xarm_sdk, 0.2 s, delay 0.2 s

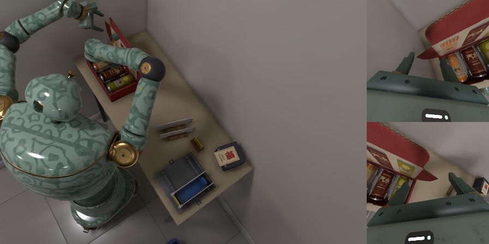R 497 -86 273, 47 -48 -74, -13 -87 48, 100. L 687 141 266, 54 -38 -75, -84 -27 -46, 66. Base. Camera -179 -397 1250, 43 -1 -90, 27 -95 14
right.set_servo_cartesian([496.9, -86.3, 273.3, 147.0, -28.4, 8.5])
right.set_gripper_position(775)
left.set_servo_cartesian([687.2, 140.8, 266.1, -148.4, -28.1, -88.3])
left.set_gripper_position(508)
base.move(0.0, 0.0, 0.0)

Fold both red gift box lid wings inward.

right.set_servo_cartesian([501.9, -91.9, 266.8, 147.0, -28.4, 8.4])
right.set_gripper_position(581)
left.set_servo_cartesian([693.4, 136.7, 259.7, -148.3, -28.1, -88.1])
left.set_gripper_position(577)
base.move(0.1, 0.0, 0.0)
